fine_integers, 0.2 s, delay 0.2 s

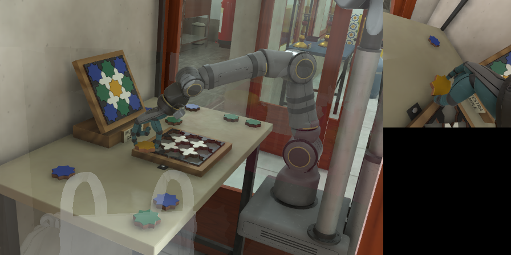R 440 285 63, 0 0 -100, 95 31 0, 30, tips 13 10 104, 13 67 105, 5 37 57. Base. Camera -100 1165 533, 39 -84 -37, -89 -45 8
43969,28542,6348,18390,25441,67,2950,1301,1003,10421,1311,6716,10543,533,3711,5676,0,0,0

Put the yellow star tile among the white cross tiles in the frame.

39874,18072,6194,17626,25927,-16,1499,1361,1843,10346,1376,5861,10462,532,3709,5509,1,3,1
